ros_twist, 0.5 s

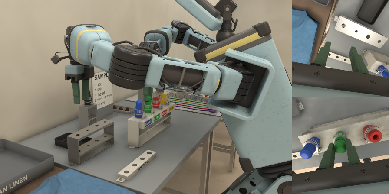R 421 -10 187, -1 0 -100, -15 -99 0, 26. L 557 307 246, 0 0 -100, 1 -100 0, 44. Base. Camera 42 1107 501, 32 -91 -26, -94 -33 2

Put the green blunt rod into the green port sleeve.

right_twist: {linear: {x: 0.000, y: 0.000, z: -0.004}, angular: {x: 0.00, y: 0.00, z: 0.00}}
right_gripper: {position: 0.037}
left_twist: {linear: {x: 0.000, y: 0.000, z: 0.000}, angular: {x: 0.00, y: 0.00, z: 0.00}}
left_gripper: {position: 0.044}
cmd_vel: {linear: {x: 0.000, y: 0.000}, angular: {z: 0.000}}
